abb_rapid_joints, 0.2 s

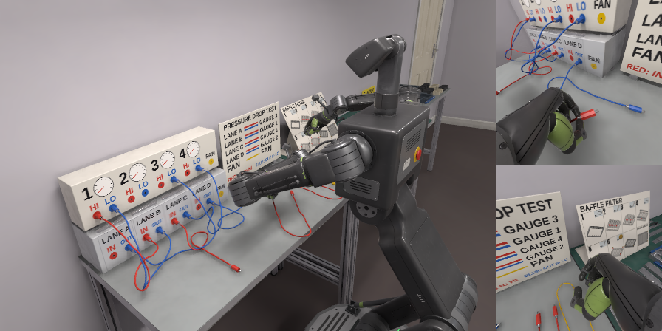R joints 85 79 -87 125 50 -62 114, 491 -304 189, 35 47 -81, 72 -69 -9, 4, tips 17 33 107, 18 61 108, 6 43 74, -10 40 66, -22 39 59. L joints 64 20 -92 118 27 -115 159, 429 51 56, 37 -25 -90, -49 -87 5, 0, tips 17 -37 106, 19 -54 108, 7 -45 63, -10 -43 56, -22 -42 51. Torso joints 425. Base. Camera -333 972 738, 62 -66 -42, -74 -66 -6
T_ROB_R: MoveAbsJ [84.5,78.8,-86.9,125.0,49.8,-61.8,114.1], vmax, fine, tool0;
T_ROB_R: g_MoveTo 4.3;
T_ROB_R: Set_thumb [17.4,32.9,106.7];
T_ROB_R: Set_index [18.1,61.4,108.4];
T_ROB_R: Set_middle [6.2,43.0,74.4];
T_ROB_R: Set_ring [-9.7,39.9,65.8];
T_ROB_R: Set_little [-21.5,39.0,59.3];
T_ROB_L: MoveAbsJ [64.2,20.3,-92.1,117.7,27.0,-114.6,159.2], vmax, fine, tool0;
T_ROB_L: g_MoveTo 0.0;
T_ROB_L: Set_thumb [17.2,-37.1,106.3];
T_ROB_L: Set_index [18.8,-54.4,107.6];
T_ROB_L: Set_middle [6.5,-45.2,62.5];
T_ROB_L: Set_ring [-10.2,-42.6,55.8];
T_ROB_L: Set_little [-22.0,-42.1,51.0];
Set_torso [425.4];
Set_base [0.0,0.0,0.0];

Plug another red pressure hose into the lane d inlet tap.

T_ROB_R: MoveAbsJ [84.5,78.9,-86.9,124.9,49.8,-61.7,114.1], vmax, fine, tool0;
T_ROB_R: g_MoveTo 4.4;
T_ROB_R: Set_thumb [17.3,32.7,106.7];
T_ROB_R: Set_index [18.0,61.3,108.4];
T_ROB_R: Set_middle [6.1,43.1,74.6];
T_ROB_R: Set_ring [-9.8,39.9,65.8];
T_ROB_R: Set_little [-21.4,39.0,59.1];
T_ROB_L: MoveAbsJ [66.5,27.0,-90.5,120.4,33.6,-115.2,166.3], vmax, fine, tool0;
T_ROB_L: g_MoveTo 0.3;
T_ROB_L: Set_thumb [19.2,-46.1,101.3];
T_ROB_L: Set_index [20.8,-46.4,102.6];
T_ROB_L: Set_middle [6.5,-44.5,63.2];
T_ROB_L: Set_ring [-10.5,-42.9,55.6];
T_ROB_L: Set_little [-21.6,-42.2,51.1];
Set_base [0.1,0.0,0.0];
